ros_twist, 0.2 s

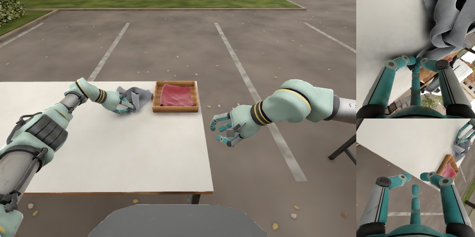R 471 -135 971, 32 49 -81, 91 7 40, 24, tips 0 -20 146, 17 10 146, -18 10 147. L 740 246 841, 42 -53 -74, 91 25 33, 2, tips 0 9 145, 8 -4 145, -8 -4 145. Base. Head 0 45. Camera 108 0 1397, 70 0 -71, 0 -100 0

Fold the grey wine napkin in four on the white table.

right_twist: {linear: {x: 0.000, y: 0.000, z: 0.000}, angular: {x: 0.00, y: 0.00, z: 0.00}}
right_gripper: {position: 0.024}
right_thumb: {thumb_x: 0.000, thumb_y: 0.000, thumb_z: 0.000}
right_index: {index_x: 0.000, index_y: 0.000, index_z: 0.000}
right_middle: {middle_x: 0.000, middle_y: 0.000, middle_z: 0.000}
left_twist: {linear: {x: -0.007, y: 0.003, z: -0.002}, angular: {x: 0.00, y: 0.00, z: 0.00}}
left_gripper: {position: 0.000}
left_thumb: {thumb_x: 0.000, thumb_y: -0.014, thumb_z: -0.004}
left_index: {index_x: -0.016, index_y: 0.009, index_z: -0.007}
left_middle: {middle_x: 0.016, middle_y: 0.008, middle_z: -0.007}
cmd_vel: {linear: {x: 0.000, y: 0.000}, angular: {z: 0.00}}
head: {pan: 0.00, tilt: 0.00}
